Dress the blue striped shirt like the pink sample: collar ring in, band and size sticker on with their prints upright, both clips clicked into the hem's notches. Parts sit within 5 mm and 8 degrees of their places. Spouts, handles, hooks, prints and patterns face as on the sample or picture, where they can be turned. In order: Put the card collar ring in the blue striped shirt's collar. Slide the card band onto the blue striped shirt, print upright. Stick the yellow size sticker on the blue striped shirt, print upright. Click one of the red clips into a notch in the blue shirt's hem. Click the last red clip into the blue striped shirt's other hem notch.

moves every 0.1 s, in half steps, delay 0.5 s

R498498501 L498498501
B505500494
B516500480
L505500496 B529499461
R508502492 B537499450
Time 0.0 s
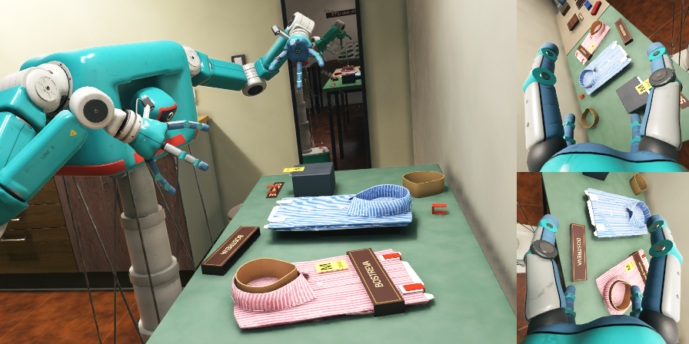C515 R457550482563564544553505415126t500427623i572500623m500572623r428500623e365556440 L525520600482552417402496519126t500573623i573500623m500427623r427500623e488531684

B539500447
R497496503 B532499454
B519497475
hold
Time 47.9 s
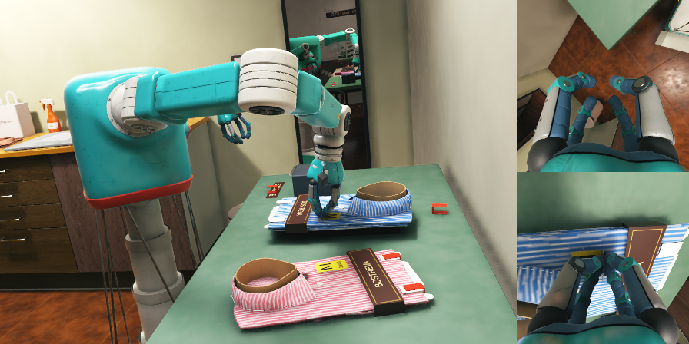C515 R524596503482598504449487585000t500495623i506500623m500506623r494500623e502515442 L474577646535593511482518403028t500521623i521500623m500479623r479500623e411544693

Ri506500500m500506500
hold
hold
hold
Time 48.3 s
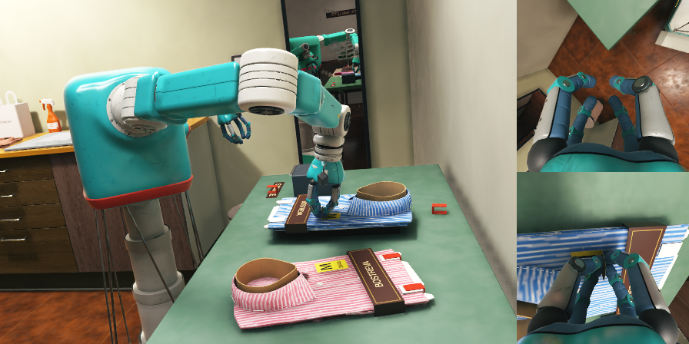C515 R524596502483598504449487585001t500495623i512500623m500509623r493500623e502515442 L474577646535593511482518403028t500521623i521500623m500479623r479500623e411544693

Ri506500499m500506499
Ri506500499
Ri507500500m500506499
Ri509500501m500506499
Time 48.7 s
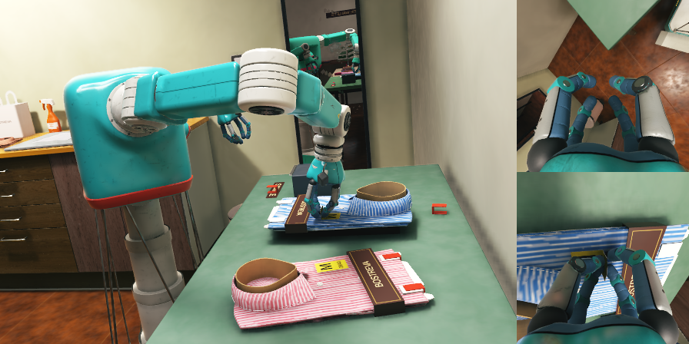C515 R524596502483598504449487585004t500495623i518500623m500512622r493500623e502515442 L474576646535593511482518403028t500521623i521500623m500479623r479500623e411544693

Ri509500501m500509502
Ri509500501m500511503
Ri509500500m500511503
Ri507500500m500510501
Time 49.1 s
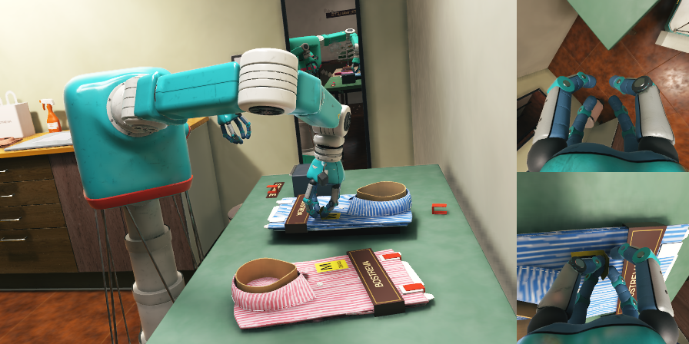C515 R524596503483598504449487585008t500495623i524500622m500516621r493500623e502515442 L474576646535593511482518403028t500521623i521500623m500479623r479500623e411544693

R500498500500500500500m500509500
Rm500509500
hold
hold
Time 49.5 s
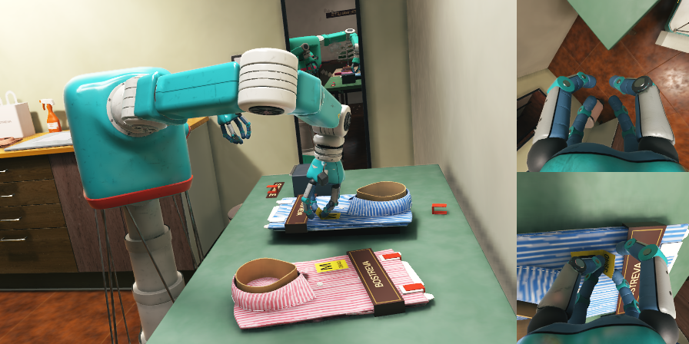C515 R524596503482598504449487585019t500495623i533500623m500527623r493500623e502515442 L474576646535593511482518403028t500521623i521500623m500479623r479500623e411544693

hold
R497506499501500502500
R497510499
hold
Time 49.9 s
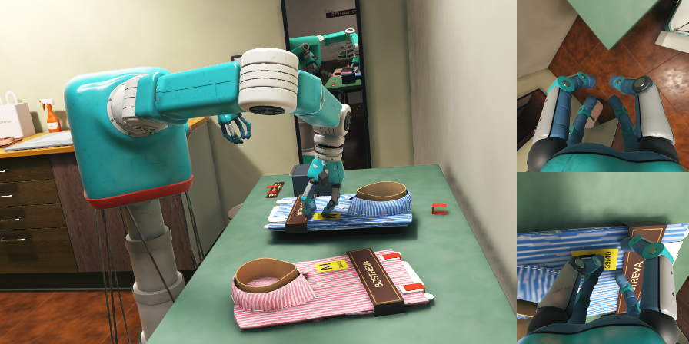C515 R524595503482598504449487585028t500494624i538500623m500535623r493500624e502515442 L474577646535593511482518403028t500521623i521500623m500479623r479500623e411544693

R497510497t500501500
hold
Rt500499500
Rt500499500r501500500
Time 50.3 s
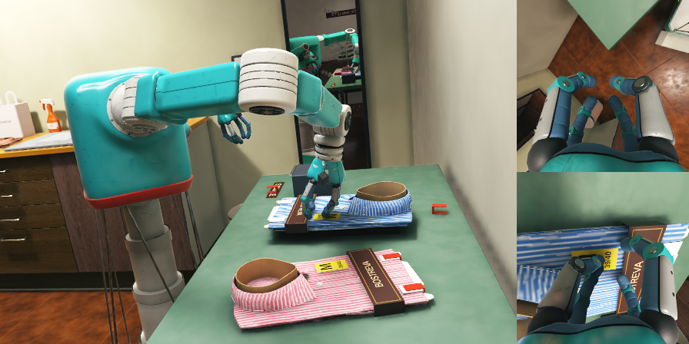C515 R524595503482598505449487585030t500494623i538500623m500538623r493500623e502515442 L474576646535593511482518403028t500521623i521500623m500479623r479500623e411544693

R497504499t500500501
R497496499t500499500i501500500m500501500r499500500
R501494497499500494500t500495500i503500500m500503500r494500500
R503494497497498484500t500486500i502500500m500502500r486500500
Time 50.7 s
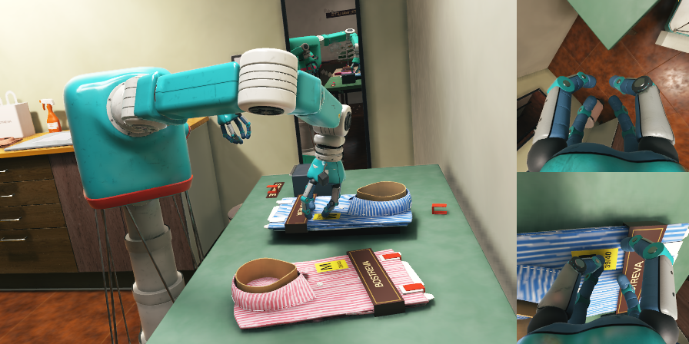C515 R524595503482598505449487585030t500494623i538500623m500538623r493500623e502515442 L474577646535593511482518403028t500521623i521500623m500479623r479500623e411544693

R504494498495496478500t500487500i499500500m500499500r488500500
R504498498492498477500i496500500m500496500r491500500
R503502497495498485500i494500500m500494500
R501504497499498492500i493500500m500493500
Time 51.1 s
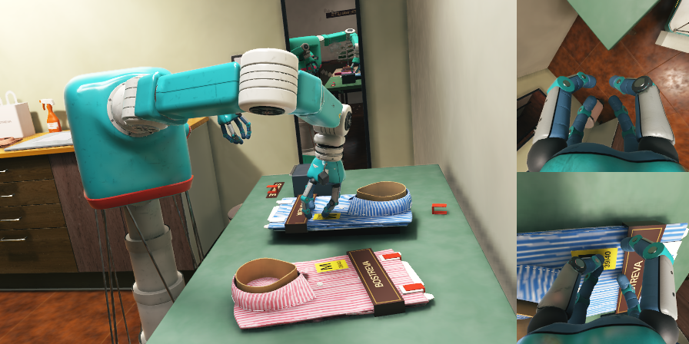C515 R524595503482598505449487585032t500493624i538500623m500538623r492500624e502515442 L474577646535593511482518403028t500521623i521500623m500479623r479500623e411544693

R499506498i493500500m500493500
R498506501i492500500m500492500
Rm500500499
R499506498t500503499i495500499m500496499r503500499
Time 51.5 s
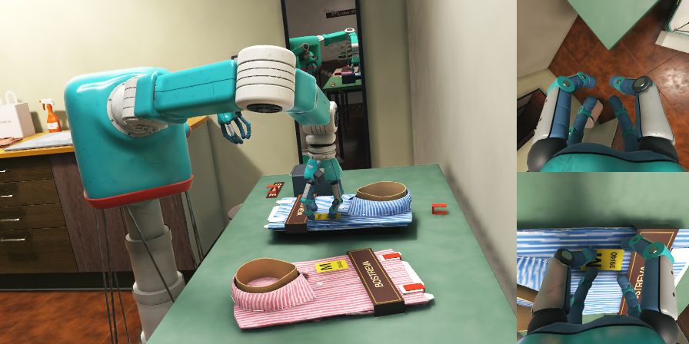C515 R526595502498600500446498584044t500480624i538500623m500538623r480500623e501514441 L474576646535593511482518403028t500521623i521500623m500479623r479500623e411544693

Rt500512495i486500494m500483494r516500493
Rt500519490i475500488m500471488r526500485
R497502499t500520488i471500484m500465484r527500482
R499488498t500510493i483500491m500478489r515500490
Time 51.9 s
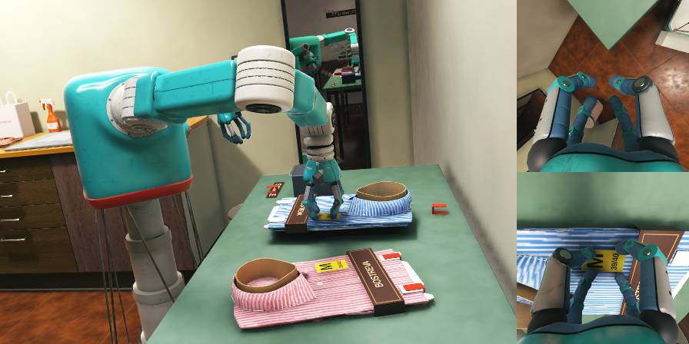C515 R526596502500600500445500584041t500479624i529500623m500533624r480500623e501514440 L474576646535593511482518403028t500521623i521500623m500479623r479500623e411544693

R499470498t500487506i512500509m500509508r482500509
R500474500i513500509m500511508r482500509
Rm500511508
Ri506500503
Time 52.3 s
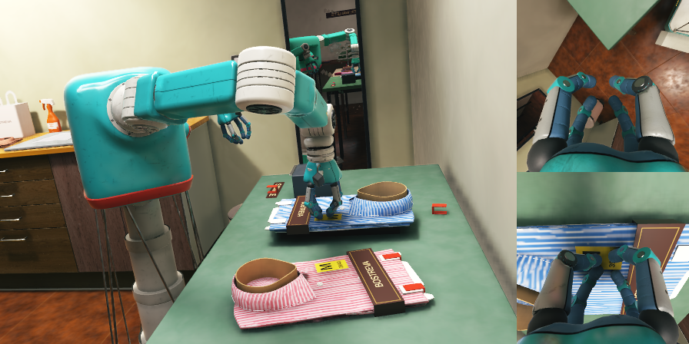C515 R526597502500600500445500584012t500492618i513500617m500518618r496500615e501514441 L474577646535593511482518403028t500521623i521500623m500479623r479500623e411544693

hold
R503482497501500497500
R509462492499500494500
R527448477500500480500
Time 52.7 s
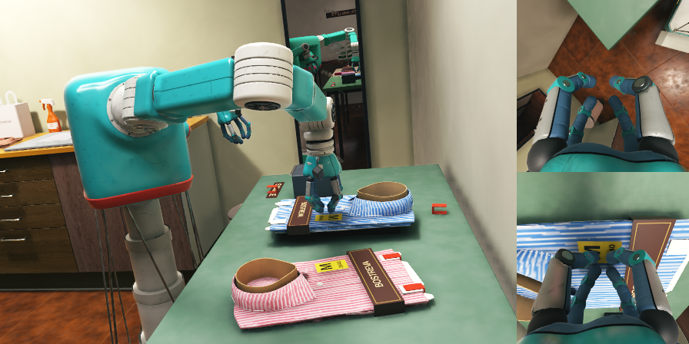C515 R526593502500600500446500584021t500482622i517500621m500517621r485500622e500513440 L474576646535593511482518403028t500521623i521500623m500479623r479500623e411544693

R550444459498500466500
R560444448498500460500
R561446449499500459500
R549456461501500467500
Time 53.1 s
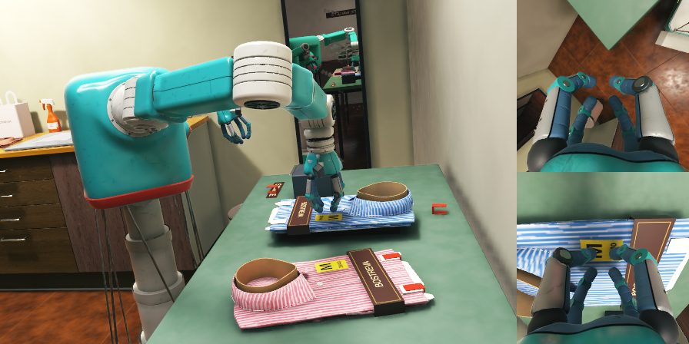C515 R527590501501600500445500584028t500479623i520500623m500521623r480500623e500512439 L474577646535593511482518403028t500521623i521500623m500479623r479500623e411544693

R534470472499500477500
R519484483499500487500
R506494493500500496500
hold
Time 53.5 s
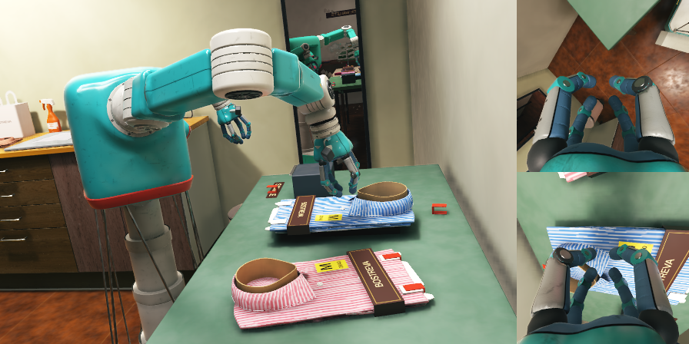C515 R538579492526597499447515584028t500479623i520500623m500521623r479500623e493506433 L474576646535593511482518403028t500521623i521500623m500479623r479500623e411544693

R498498501
hold
B503500507
B509500523
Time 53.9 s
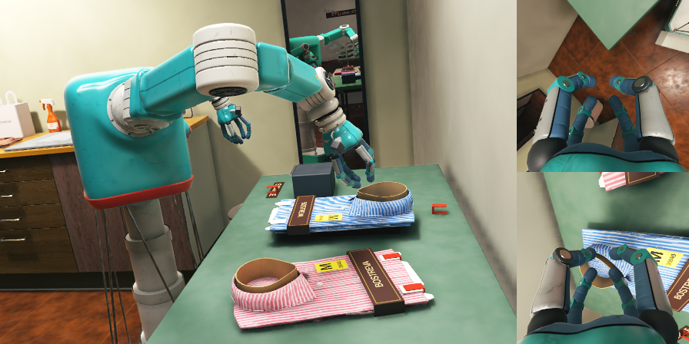C515 R545573487540592499450522584028t500479623i520500623m500521623r479500623e487504429 L474577646535593511482518403028t500521623i521500623m500479623r479500623e411544693

R501498502 B515501541
R502498505 L502500504 B518501552
L499498503 B519502552
R500498500 B516503540
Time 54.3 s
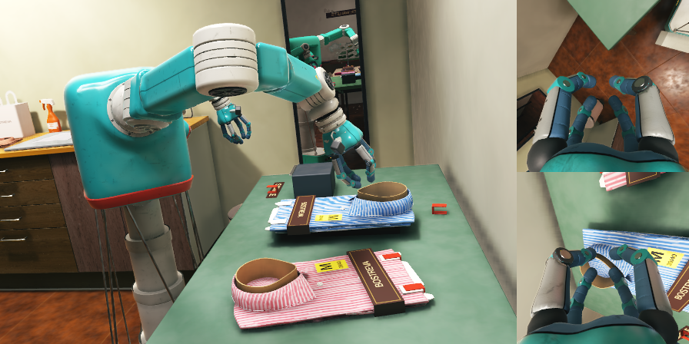C515 R545573487540592499450522584028t500479623i520500623m500521623r479500623e487504429 L474576646535593511482518403028t500521623i521500623m500479623r479500623e411544693

B509505517
R497498493 L500496496
hold
hold
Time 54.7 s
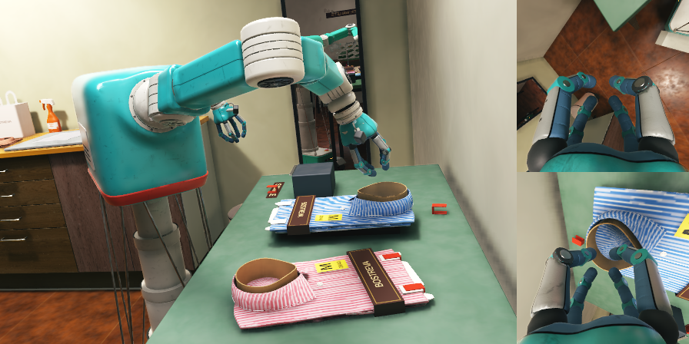C515 R559573508540592504440522577028t500479623i520500623m500521623r479500623e505504440 L468577656533593515495518402028t500521623i521500623m500479623r479500623e402544695

R499498503 L499500503
hold
hold
R500498500t500499500i501500500 B500500500
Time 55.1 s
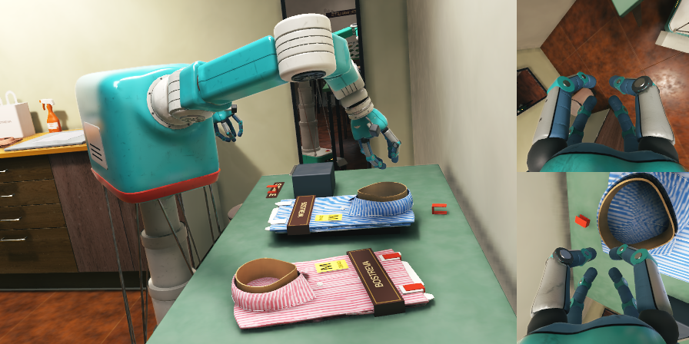C515 R565574516539592506436522573028t500479623i520500623m500521623r479500623e518504449 L466576659532593517500518402028t500521623i521500623m500479623r479500623e395544695

R514502503498494505500m500501500r499500500
R531506506492488512500
R552508510487478521500i501500500
R570512515486470528500
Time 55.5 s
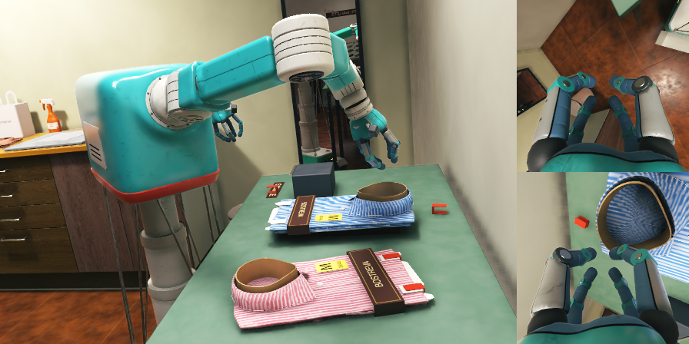C515 R564574516539592506436522574028t500479623i520500623m500521623r479500623e517504448 L466577659532593517500518402028t500521623i521500623m500479623r479500623e395544695

R575528517488468532500
R570548515489470531500
R555562511494474527500
R540564507495482519500
